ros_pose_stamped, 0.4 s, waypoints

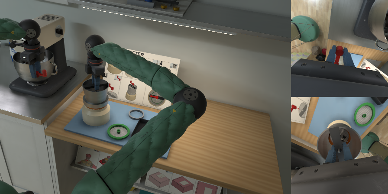R 756 -208 209, 0 0 -100, -85 -53 0, 22. L 735 61 255, 0 0 -100, 97 -25 0, 23. Camera -309 -424 872, 84 -2 -55, 4 -100 9
right_pose: {position: {x: 0.7558, y: -0.2081, z: 0.2089}, orientation: {x: -0.873, y: 0.487, z: 0.001, w: 0.002}}
right_gripper: {position: 0.0218}
left_pose: {position: {x: 0.7346, y: 0.0610, z: 0.2550}, orientation: {x: 0.791, y: 0.612, z: 0.001, w: 0.000}}
left_gripper: {position: 0.0231}

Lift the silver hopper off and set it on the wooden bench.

right_pose: {position: {x: 0.7533, y: -0.2162, z: 0.3170}, orientation: {x: -0.873, y: 0.487, z: 0.001, w: 0.002}}
right_gripper: {position: 0.0000}
left_pose: {position: {x: 0.7346, y: 0.0612, z: 0.2551}, orientation: {x: 0.791, y: 0.612, z: 0.001, w: 0.001}}
left_gripper: {position: 0.0000}
